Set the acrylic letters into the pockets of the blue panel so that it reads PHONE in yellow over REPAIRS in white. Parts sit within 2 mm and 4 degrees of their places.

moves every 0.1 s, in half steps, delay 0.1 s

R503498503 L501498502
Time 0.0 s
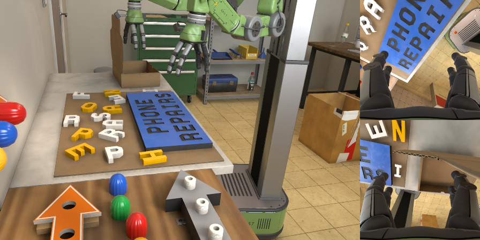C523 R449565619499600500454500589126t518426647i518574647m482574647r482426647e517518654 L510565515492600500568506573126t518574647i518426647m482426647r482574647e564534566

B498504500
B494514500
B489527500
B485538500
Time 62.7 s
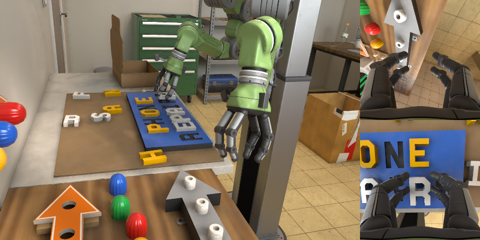C523 R485602561463592489473500596041t518471647i518528646m482530647r482470647e561564620 L537582402491593465586525545050t518533647i518467647m482467647r482533646e561565486

R499514502502502492500r500510498e491514487
R499514502
R499512502501500498500m500490498
R501510502
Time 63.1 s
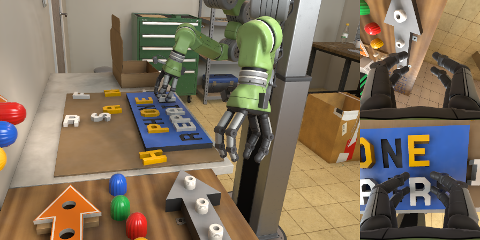C523 R485605561466594491473500596041t518471647i518528646m482530647r482470647e560566618 L537582402491593465586525545050t518533647i518467647m482467647r482533646e561566486

R501508502
R502504501r500511497
hold
Rm500489497
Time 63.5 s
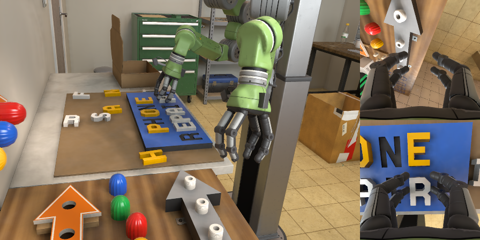C523 R485606561467594491473500596041t518471647i518528646m482530647r482470647e560566619 L537582402491593465586525545050t518533647i518467647m482467647r482533646e561566486

hold
Rt500497500i500503500m500492497r500508498
Rt500491500i500509500m500499498r500502498
Rt500491500i500510500m500501499r500499499
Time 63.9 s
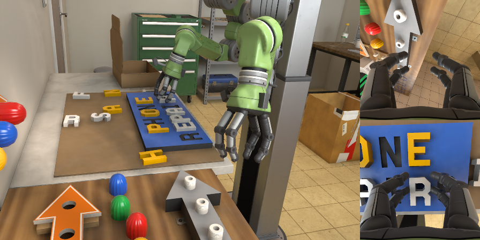C523 R485606561467594490473500596048t518468647i518531646m482530646r482470646e560566619 L537582402491593465586525545050t518533647i518467647m482467647r482533646e561566486

Ri500507500m500503499r500498499
Rm500503500r500496500
Rm500504500r500495500
Rm500505501r500494501
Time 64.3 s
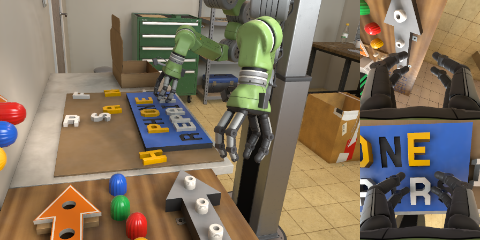C523 R485606561467594490473500596060t518462647i518538646m482534645r482465646e560566619 L537582402491593465586525545050t518533647i518467647m482467647r482533646e561566486

Rm500505501
hold
hold
R499494502
R499470502
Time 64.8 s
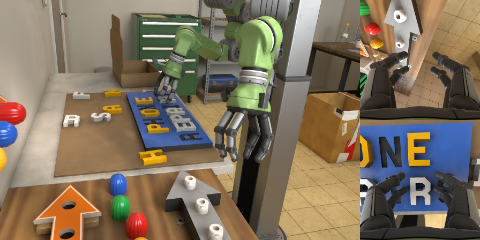C523 R485606561467594490473500596060t518462647i518538646m482538646r482462646e560566619 L537582402491593465586525545050t518533647i518467647m482467647r482533646e561566486

R499448502500502500500t500497500i500503500m500502500r500497500
R493454509496510499500t500492500i500508500m500508500r500491500
R486474519492522498500t500492500i500508500r500492500
R479486538487542494500
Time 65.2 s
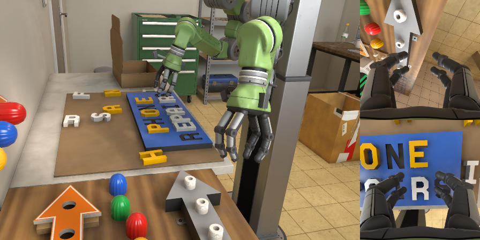C523 R484597562467594490478502598070t518457647i518543647m482543647r482457647e559564616 L537582402491593465586525545050t518533647i518467647m482467647r482533646e561566486

R473490553483556493500
R475496561484564491500
R480498565488566490500
R480498563493568490500
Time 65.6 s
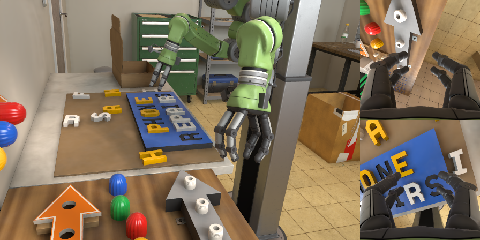C523 R479596573469595493520514597077t518454647i518546646m482546646r482454646e562565611 L537582402491593465586525545050t518533647i518467647m482467647r482533646e561566486

R477500560497568489500
R476504556503568490500
R476504556507570491500
R479504554513570491500
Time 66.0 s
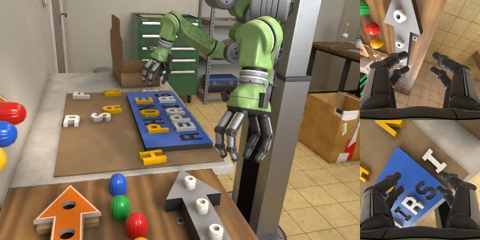C523 R474596586475597506565512575077t518453647i518546646m482546646r482454646e556565605 L537582402491593465586525545050t518533647i518467647m482467647r482533646e561566486

R479506552517570492500
R481518547519564497500
R485528537521554500500
R491530526519538499500
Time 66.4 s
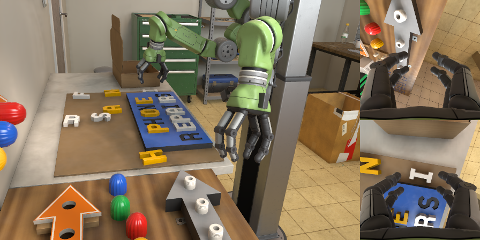C523 R470599597488596527593502535077t518453647i518546646m482546646r482454646e547564602 L537582402491593465586525545050t518533647i518467647m482467647r482533646e561566486

R496524515513522499500
R500514506
hold
hold
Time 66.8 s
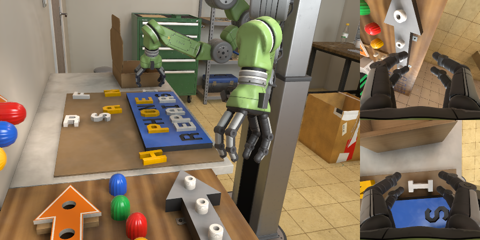C523 R469603600493593535598500521077t518453647i518546646m482546646r482454646e544564601 L536582402491593465586525545050t518533647i518467647m482467647r482533646e561566486

hold
R501514504
R501528504499498502500
R501532504
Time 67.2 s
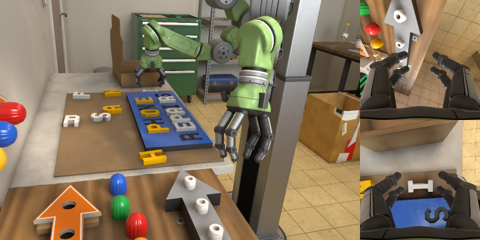C523 R469605600492593535598500522077t518453647i518546646m482546646r482454646e545566602 L537582402491593465586525545050t518533647i518467647m482467647r482533646e561566486

R501524502t500503500i500497500m500497500r500503500
R502514501t500505500i500495500m500495500r500505500
Rt500505500i500495500m500495500r500505500
R501500502t500505500i500495500m500495500r500505500
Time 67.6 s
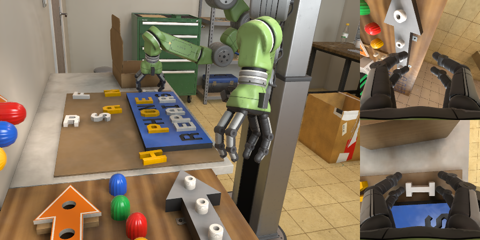C523 R469610600491593535597500523069t518458647i518542646m482542646r482458646e546568602 L537582402491593465586525545050t518533647i518467647m482467647r482533646e561566486

Rt500504500i500494500m500494500r500506500
Rt500512498i500481497m500481497r500519497
R502494501t500520496i500471493m500469493r500531493
R502472501t500498500i500504500m500499500r500501500
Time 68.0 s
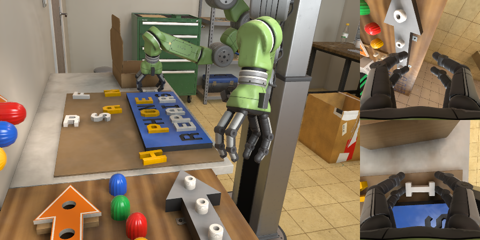C523 R469610600491593535597500523047t518467646i518530645m482539646r482461646e546568602 L537582402491593465586525545050t518533647i518467647m482467647r482533646e561566486

R498450499500502500500t500490502i500515503
R481444493500512500500
R459452482501526498500i500507501m500498500r500502500
R429472464501544498500m500497500r500503500
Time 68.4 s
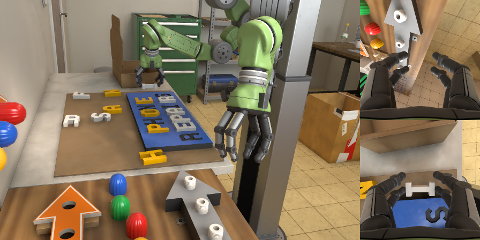C523 R467600599494593535599501516060t518462647i518538647m482541647r482459647e539562599 L537582402491593465586525545050t518533647i518467647m482467647r482533646e561566486

R409490448498560499500
R406498434499568502500m500496500r500504500
R417498425499572502500
R442498417499574502500m500496500
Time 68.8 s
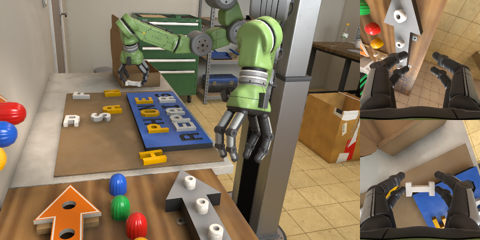C523 R449598587510593535596500473061t518461647i518538647m482541647r482459647e511551589 L536582402491593465586525545050t518533647i518467647m482467647r482533646e561566486

R467496418499574502500m500495500r500505500
R493498419497574503500
R515498423497574503500
R529500427498574501500m500494500r500506500
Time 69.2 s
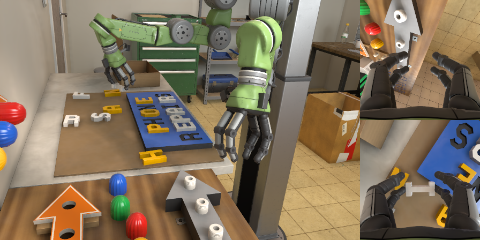C523 R444598569526593525568500427061t518461647i518538647m482540647r482460647e499541583 L536582402491593465586525545050t518533647i518467647m482467647r482533646e561566486

R532500428498574499500
R534502429498574499500
R534502429498574499500r500506499
R536500429498574499500m500493499r500507499
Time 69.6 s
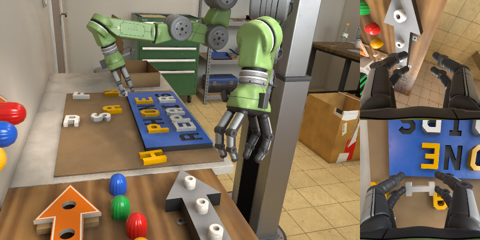C523 R452598551535593505513500401061t518461647i518538647m482540647r482460647e499541581 L536582402491593465586525545050t518533647i518467647m482467647r482533646e561566486

R536500431498574499500
R544500438498574499500
R554500447500574500500r500507499e552558514 Le500498500
R572500464500574500500m500492499
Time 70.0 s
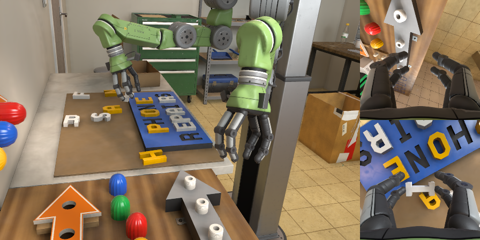C523 R459598538534593488466500406061t518461647i518538647m482540647r482460647e507551582 L536582402491593465586525545050t518533647i518467647m482467647r482533646e561566486

R586500482498574499500r500508499
R601500503498572499500e607562555
R606502521498570499500
R603504533499566498500m500492499
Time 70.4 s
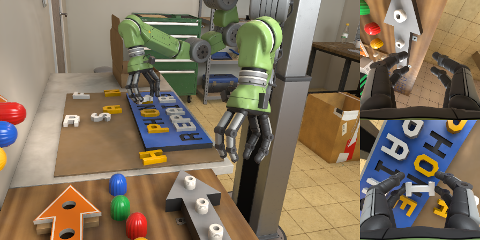C523 R478598535522594472423499437061t518461647i518538647m482540647r482460647e529566593 L537582402491593465586525545050t518533647i518467647m482467647r482533646e561565486

R595510541501560498500r500509499
R567516535501544498500m500491499
R541522524501526498500
R518518511501512498500
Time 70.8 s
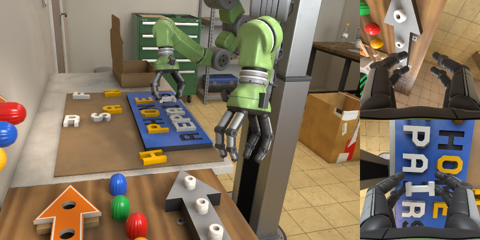C523 R494600542509593465404499471061t518461647i518538647m482540647r482460647e546575604 L537582402491593465586525545050t518533647i518467647m482467647r482533646e561565486

Rr500510499
hold
R501500502m500490499
hold
